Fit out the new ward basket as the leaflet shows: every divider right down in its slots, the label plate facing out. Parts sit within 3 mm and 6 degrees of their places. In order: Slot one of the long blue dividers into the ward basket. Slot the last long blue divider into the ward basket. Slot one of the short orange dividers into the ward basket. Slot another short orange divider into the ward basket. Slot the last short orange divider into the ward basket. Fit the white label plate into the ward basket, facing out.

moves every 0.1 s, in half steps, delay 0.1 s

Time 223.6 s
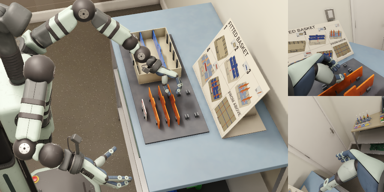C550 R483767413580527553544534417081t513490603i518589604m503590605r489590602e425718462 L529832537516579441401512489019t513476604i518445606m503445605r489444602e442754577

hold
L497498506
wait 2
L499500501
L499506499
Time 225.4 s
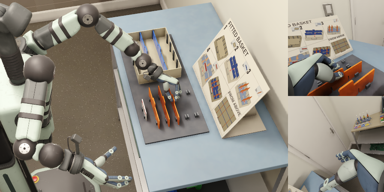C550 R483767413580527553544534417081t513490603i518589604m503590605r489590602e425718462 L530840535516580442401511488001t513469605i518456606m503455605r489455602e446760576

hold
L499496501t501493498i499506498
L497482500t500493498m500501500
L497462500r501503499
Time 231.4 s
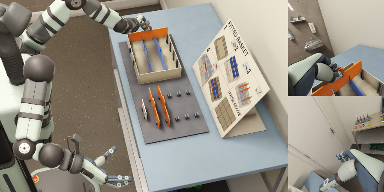C550 R483767413580527553544534417081t513490603i518589604m503590605r489590602e425718462 L505828634557580517508515402000t513469605i518456606m503456604r489461603e434747585

L497538500
L499536501
L499528501
L497520500499500501500
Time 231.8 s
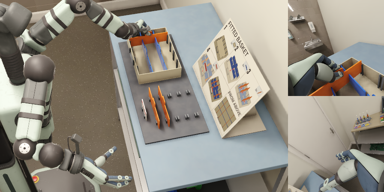C550 R483767413580527553544534417081t513490603i518589604m503590605r489590602e425718462 L506835634556581518508516402000t513469605i518456606m503456604r489461603e437751585

L497514500t500495498i500503499
Lt500498500i500501500r500501500
L499498499t500501500i500499500r500499500
Lm500499500
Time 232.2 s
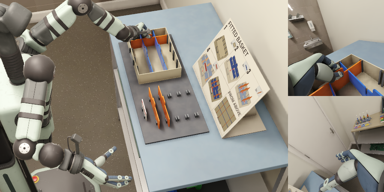C550 R483767413580527553544534417081t513490603i518589604m503590605r489590602e425718462 L506839634556581517508515402001t513470605i518457606m503456604r489461603e438754586

Lt500501500i500499500m500498500r500498500
Li500499500
Lt500503500i500497500m500496500r500497500
Lt500506500i500493500m500493501r500493499
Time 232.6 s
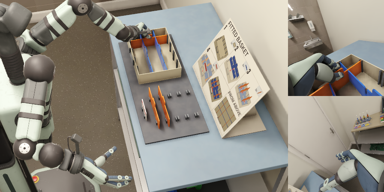C550 R483767413580527553544534417081t513490603i518589604m503590605r489590602e425718462 L506839634556581517508515402004t513471605i518455606m503455604r489459603e438754586

Lt500507500i500489500m500491501r500490500
Lt500504500i500492500r500488500
Li500496499r500491500
L497498500t500499500
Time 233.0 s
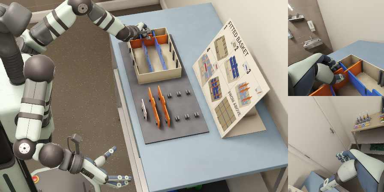C550 R483767413580527553544534417081t513490603i518589604m503590605r489590602e425718462 L506839634556581517508515402020t513477605i518445606m503446605r489448603e438753586

L497484500
L499466499
L498448486500508500500
L501438469500516500500
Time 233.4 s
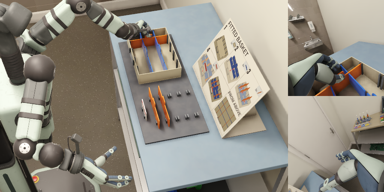C550 R483767414580527553544534417081t513490603i518589604m503590605r489590602e425718462 L506834634556581517508515401019t513476605i518445605m503445605r489444602e437751585

L503454451500524500500
L507480432500532500500
L509496425500536500500
L510500427499536501500
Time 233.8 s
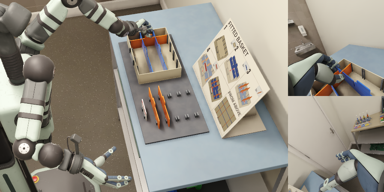C550 R483767413580527553544534417081t513490603i518589604m503590605r489590602e425718462 L507826621558581506488515402019t513476605i518445605m503445605r489444602e431742583

L509500428497536500500
L508498427497538500500
L508498427499538499500
L509498425499536499500
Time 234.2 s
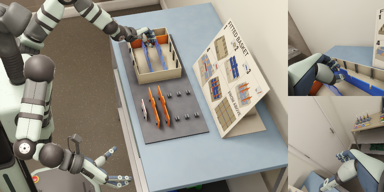C550 R483767413580527553544534417081t513490603i518589604m503590605r489590602e425718462 L509827605557581488461514409019t513476605i518445605m503445605r489444602e427739583

L509500425499536501500
L510498427499538501500
L510498427500538500500
L510498427499536499500
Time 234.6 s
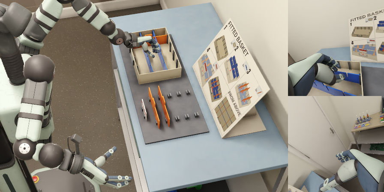C550 R483767413580527553544534417081t513490603i518589604m503590605r489590602e425718462 L512827589551582473438513423019t513476605i518445605m503445605r489444602e426738584

L510498427497536500500
L510498427499536501500
L510498427499536501500
L509498425497536500500
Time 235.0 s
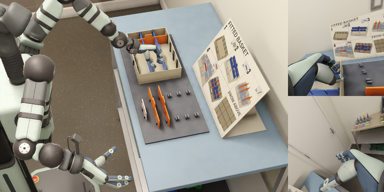C550 R483767413580527553544534417081t513490603i518589604m503590605r489590602e425718462 L514826572542581460419513442019t513476605i518445605m503445605r489444602e426738584

L509498425499538499500
L510498427500538500500
L510500427499536501500
L512500425497536500500
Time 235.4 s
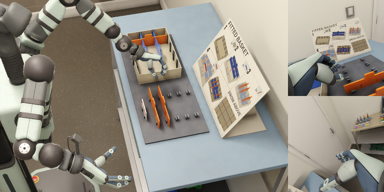C550 R483767413580527553544534417081t513490603i518589604m503590605r489590602e425718462 L516826555529581449407512466019t513476605i518445605m503445605r489444602e429741583

L510510424499532499500
L510518424500526500500
L509524439500516500500
L504522460
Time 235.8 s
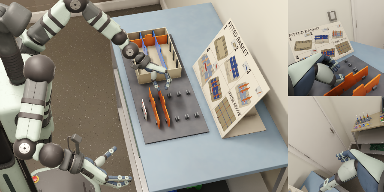C550 R483767413580527553544534417081t513490603i518589604m503590605r489590602e425718462 L518829539517581443401511487019t513476605i518445605m503445605r489444602e435746579

L499514482
hold
hold
L499498501
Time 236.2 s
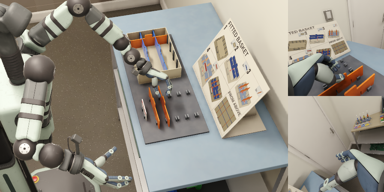C550 R483767413580527553544534417081t513490603i518589604m503590605r489590602e425718462 L519832535516581443401512488019t513476605i518445605m503445605r489444602e438748577

hold
L499506499
L500514497
L500524494
L502530493499500501500t500497500m500502500r500502500
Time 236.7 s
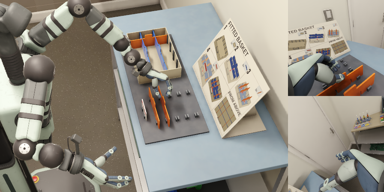C550 R483767413580527553544534417081t513490603i518589604m503590605r489590602e425718462 L519834535516581443401512488019t513476605i518445605m503445605r489444602e439749577

L502528493t500493500i500504501m500505500r500505500
L500520494499500499500m500505500r500506500
L499510496t500494500i500505500m500505500r500506500
Lt500494500i500507500m500505500r500506500
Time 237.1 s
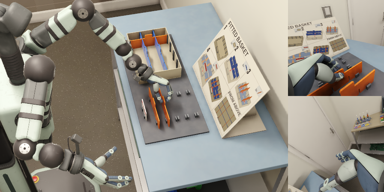C550 R483767413580527553544534417081t513490603i518589604m503590605r489590602e425718462 L520839533516580442401511488011t513471605i518447606m503449605r489449602e442753576

Lt500494500i500507500m500505500r500506500
Lt500495500i500507500m500506500r500506500
Lt500497499i499504499m500501500r500505500
Lt500492497i499505498m500501499r500504500
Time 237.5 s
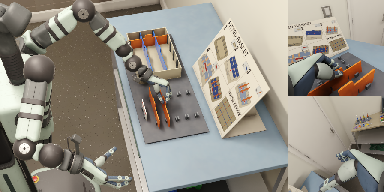C550 R483767413580527553544534417081t513490603i518589604m503590605r489590602e425718462 L520840533516580442401512488000t513467606i518453607m503455606r489456603e442754576

Lt500491496
Lt500489497i500506498m500503499r501502499
Lr501503499
hold
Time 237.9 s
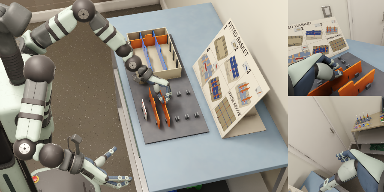C550 R483767413580527553544534417081t513490603i518589604m503590605r489590602e425718462 L520840533516580442401511488000t513466605i518454606m503455605r489458603e442754576

L496500501
hold
L497500503
hold
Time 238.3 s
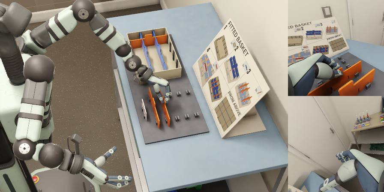C550 R483767413580527553544534417081t513490603i518589604m503590605r489590602e425718462 L520840533516580442401512488000t513466606i518454606m503455606r489458603e442754576

hold
L496482501
L496460501
L497430500
L496410501
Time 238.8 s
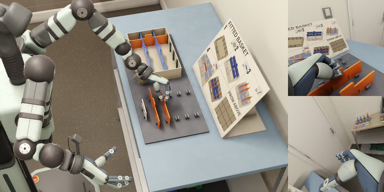C550 R483767413580527553544534417081t513490603i518589604m503590605r489590602e425718462 L519836533516580442401511488000t513466606i518454606m503455606r489458604e441751576

L493402510500496500500
L492412524500488500500
L489442546499476499500
L487478565499468499500
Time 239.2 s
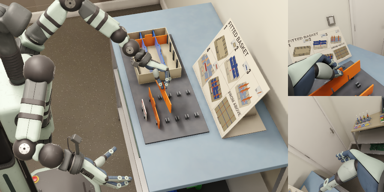C550 R483767413580527553544534417081t513490603i518589604m503590605r489590602e425718462 L519817536519580443402512484000t513466606i518454606m503456606r490459603e431739576

L487494573499462499500
L487498573499462499500
L485500572500462497500
L485500572500462497500e488488490
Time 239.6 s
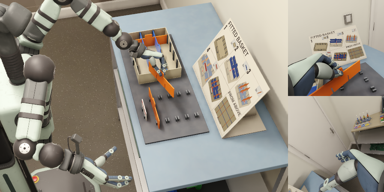C550 R483767413580527553544534417081t513490603i518589604m503590605r489590602e425718462 L517814550534579449410512459000t513466606i518454606m503456606r490459603e425734578

L485498572500462500500
L487498570500462500500
L487500570500462497500
L487500570500462497500
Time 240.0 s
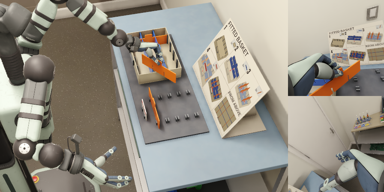C550 R483767413580527553544534417081t513490603i518589604m503590605r489590602e425718462 L515814566547579461425513435000t513466606i518454606m503456606r490459603e422732576

L487500570499462499500
L487498570499462499500
L488500572500462500500
L490500570501462499500
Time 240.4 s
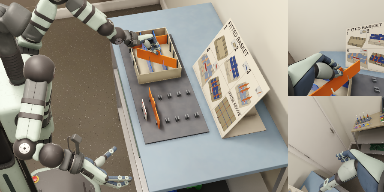C550 R483767413580527553544534417081t513490603i518589604m503590605r489590602e425718462 L513814582558578475446513417000t513466606i518454606m503456606r490459603e422731574

L488500569500462497500
L488498569499462499500
L487498570499462499500
L488498572500462497500
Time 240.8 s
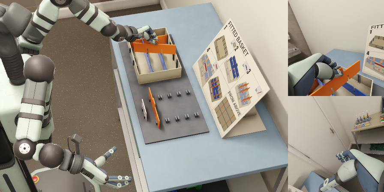C550 R483767413580527553544534417081t513490603i518589604m503590605r489590602e425718462 L511815598563577492472513405000t513466606i518454606m503456606r490459603e425733573

L490500570501462499500
L490502568500464500500
L490510556499472499500
L492520541499484499500m501501499r500503498
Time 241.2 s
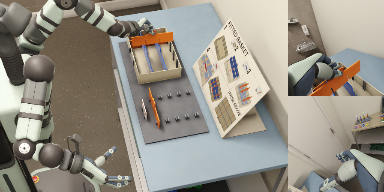C550 R483767413580527553544534417081t513490603i518589604m503590605r489590602e425718462 L510815613563577510499514401000t513466606i518454606m503456606r490459603e429737573

L494520522500494500500
L497510508
L497504500
hold
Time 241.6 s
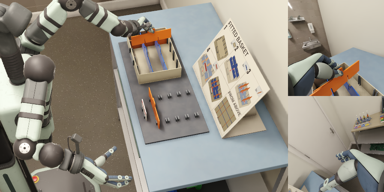C550 R483767414580527553544534417081t513490603i518589604m503590605r489590602e425718462 L509818619563576514507513401000t513466606i518454606m504456605r489460602e432740575

hold
hold
L497508500502504496500
L496520498503508492500
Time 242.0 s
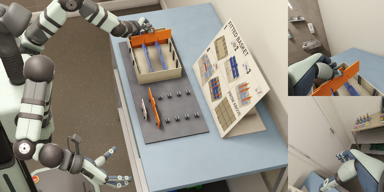C550 R483767413580527553544534417081t513490603i518589604m503590605r489590602e425718462 L509819619563576514507513401000t513466606i518454606m504456605r489460602e432740575

L496526498
L496526498500502497500
L493516498
L490508498
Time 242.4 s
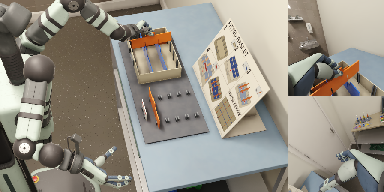C550 R483767413580527553544534417081t513490603i518589604m503590605r489590602e425718462 L509824619566574513503514401000t513466606i518454606m504456605r489460602e434742576

L497508500498500510500
L506514500497500517500
L507510502497500511500
L501502501498500504500
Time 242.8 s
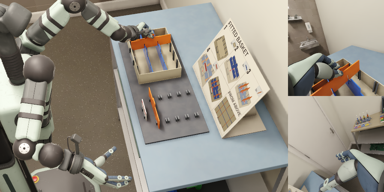C550 R483767413580527553544534417081t513490603i518589604m503590605r489590602e425718462 L508827619562578512503513401000t513466606i518454606m504456605r489460602e435744576

Lt500489496i499507498r501501500
Lm499500500
L497500500
L499508499
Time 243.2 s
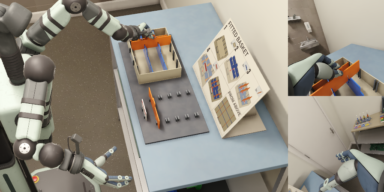C550 R483767413580527553544534417081t513490603i518589604m503590605r489590602e425718462 L509827619560579512502513401000t513466605i518453607m504455605r489459603e435744576

L499518499
L499532501
L497540500
L497536500
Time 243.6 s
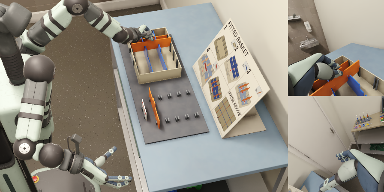C550 R483767413580527553544534417081t513490603i518589604m503590605r489590602e425718462 L509831619560579512502513401000t513466605i518453607m503455605r490459603e437746576

L497528500
L497520500
L497512500t500492497i500506498
Lt500497499i500502499r500501500
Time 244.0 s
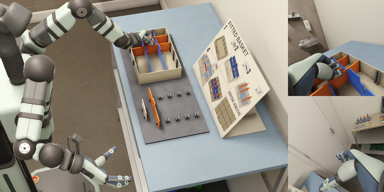C550 R483767413580527553544534417081t513490603i518589604m503590605r489590602e425718462 L509838619560579512502513401000t513466605i518453607m503455605r490459603e440751577

Lt500501500i500499500m500499500r500499500
hold
Li500499500m500498500r500498500
Lt500501500i500499500m500498500
Lt500503500i500497500m500496500r500497500
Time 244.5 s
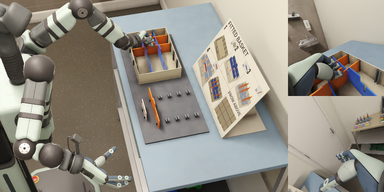C550 R483767413580527553544534417081t513490603i518589604m503590605r489590602e425718462 L509839619560579512502513401002t513468606i518452607m503454605r490458603e440751577

Lt500506499i499495499m500494500r500492500
Lt499508499i499493499m500492500r500491499
Lm500493500r500492499
Lm501497500r500493499
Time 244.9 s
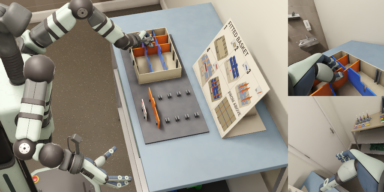C550 R483767413580527553544534417081t513490603i518589604m503590605r489590602e425718462 L509839619560579512502513401013t513473605i517447606m503448605r490451603e440751577

L497496500i500499500r500496500
L497484500
L499466499501502499500
L498448486501508499500
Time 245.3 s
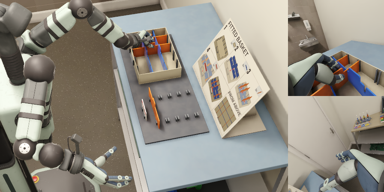C550 R483767413580527553544534417081t513490603i518589604m503590605r489590602e425718462 L509837619560579512502513401020t512476604i517444606m504445605r490445602e440750577

L495438469500516500500
L496456452500526500500
L497482439500534500500
L499496432501538501500
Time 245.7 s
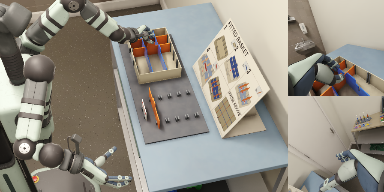C550 R483767413580527553544534417081t513490603i518589604m503590605r489590602e425718462 L509827612561579505491513401020t512476604i517444606m504445605r490445602e433741576

L499498432501538501500
L499500432499538501500
L499498432499538501500
L499498432500538500500
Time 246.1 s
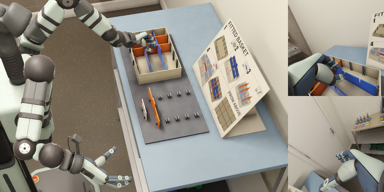C550 R483767413580527553544534417081t513490603i518589604m503590605r489590602e425718462 L509827597559580488464513408020t512476604i517444606m504445605r490445602e429737576

L499498432500538500500
L499498432501538501500
L499498432501538501500
L499498432500538500500
